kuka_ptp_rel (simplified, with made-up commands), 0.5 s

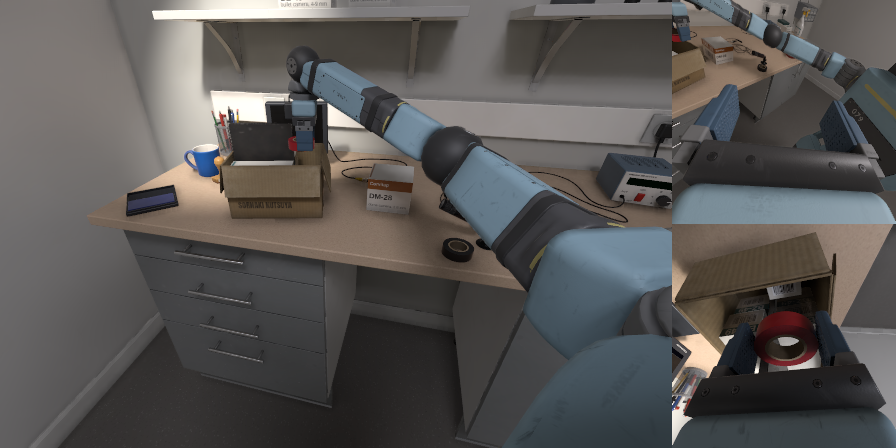R joints 87 41 -63 51 -108 107 138, 762 -522 1176, 2 1 -100, -75 66 0, 66. L joints 62 12 -25 96 -64 78 -25, 546 32 1359, -33 -94 -8, -94 32 13, 94. Torso joints 318. Camera 134 -60 1410, 63 -57 -53, -67 -74 0

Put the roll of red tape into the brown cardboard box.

R: PTP_REL {A1 -2.69, A2 1.43, A3 -0.69, A4 1.95, A5 -0.38, A6 -1.36, A7 0.26}
R: GRIP(63.0)
